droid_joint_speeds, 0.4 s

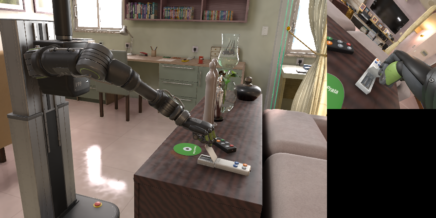R joints 100 15 48 77 -144 -42 109, 657 -3 77, 32 3 -95, 95 -4 32, 0, tips 23 47 76, 21 53 110, 6 50 71, -12 46 64, -27 43 58. Torso joints 687. Camera 751 -879 483, -29 91 -30, 95 31 3

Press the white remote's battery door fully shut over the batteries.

[-0.15, -0.01, -0.04, 0.06, -0.13, -0.05, 0.16, 1.00, 0.000, 0.000, 0.000, 0.000, 0.000, 0.000, 0.000, 0.000, 0.000, 0.000, 0.000, 0.000, 0.000, 0.000, 0.000, 0.000]
